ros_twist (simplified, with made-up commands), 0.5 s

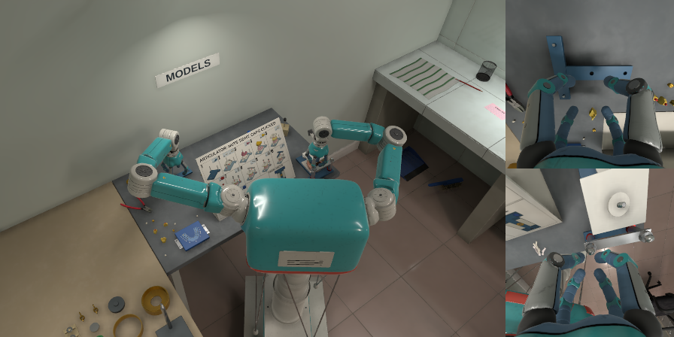R 367 -84 128, 0 -1 -100, -42 -91 1, 24, tips 0 -19 123, 19 0 123, 0 18 123, -19 0 123. L 348 535 71, 0 0 -100, 98 -17 0, 58, tips 0 36 123, 36 0 123, 0 -36 123, -36 0 123. Base. Camera -805 197 1474, 64 0 -77, 1 -100 2

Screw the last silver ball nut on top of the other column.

right_twist: {linear: {x: 0.015, y: 0.003, z: -0.047}, angular: {x: 0.00, y: 0.00, z: 0.00}}
right_gripper: {position: 0.024}
right_thumb: {thumb_x: 0.000, thumb_y: 0.000, thumb_z: 0.000}
right_index: {index_x: 0.000, index_y: 0.000, index_z: 0.000}
right_middle: {middle_x: 0.000, middle_y: 0.000, middle_z: 0.000}
right_ring: {ring_x: 0.000, ring_y: 0.000, ring_z: 0.000}
left_twist: {linear: {x: 0.000, y: 0.000, z: 0.000}, angular: {x: 0.00, y: 0.00, z: 0.00}}
left_gripper: {position: 0.058}
left_thumb: {thumb_x: 0.000, thumb_y: 0.000, thumb_z: 0.000}
left_index: {index_x: 0.000, index_y: 0.000, index_z: 0.000}
left_middle: {middle_x: 0.000, middle_y: 0.000, middle_z: 0.000}
left_ring: {ring_x: 0.000, ring_y: 0.000, ring_z: 0.000}
cmd_vel: {linear: {x: 0.000, y: 0.000}, angular: {z: 0.000}}
